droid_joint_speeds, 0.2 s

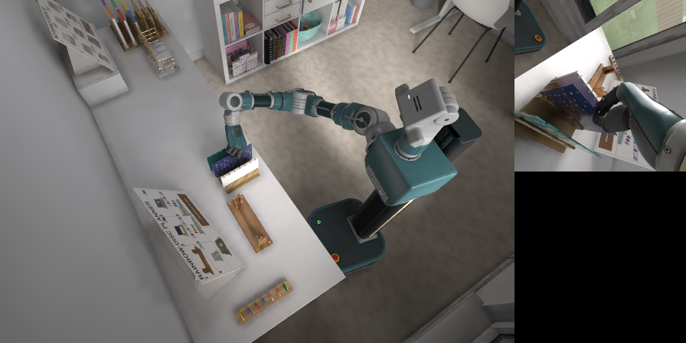R joints 37 55 -12 85 98 -96 -99, 536 -328 917, 42 10 -90, -25 97 -1, 0, tips 15 39 124, 24 52 126, 6 52 125, -10 40 60, -21 40 55. Torso joints 627. Base. Camera 629 312 1990, -13 -44 -89, -95 32 -1

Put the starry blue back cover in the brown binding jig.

[0.60, 0.02, -0.05, 0.00, 0.12, -0.40, 0.40, 1.00, 0.000, 0.000, 0.000, 0.000, 0.000, 0.000, 0.000, 0.000, 0.000, 0.001, 0.005, -0.014, -0.002, 0.004, -0.007, 0.000, 0.000, 0.000, 0.00]
